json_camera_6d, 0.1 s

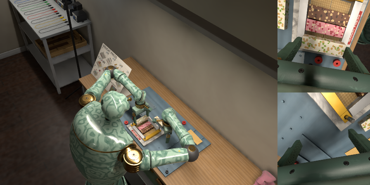R 182 283 1703, -2 70 71, -11 -71 69, 110. L 19 183 1769, 6 78 63, -81 41 -43, 98. Base. Camera 2354, 2 -70 -71
{"right": {"position": [0.182, 0.283, 1.703], "rotation": [-0.994, 0.061, -0.094, -0.109, -0.711, 0.694], "gripper": 0.110}, "left": {"position": [0.019, 0.183, 1.769], "rotation": [0.589, 0.480, -0.650, -0.806, 0.410, -0.427], "gripper": 0.098}, "base": [0.000, 0.000, 0.000]}

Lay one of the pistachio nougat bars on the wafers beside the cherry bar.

{"right": {"position": [0.182, 0.283, 1.703], "rotation": [-0.994, 0.057, -0.093, -0.106, -0.712, 0.694], "gripper": 0.110}, "left": {"position": [0.019, 0.184, 1.771], "rotation": [0.588, 0.480, -0.651, -0.806, 0.410, -0.426], "gripper": 0.097}, "base": [0.000, 0.000, 0.000]}
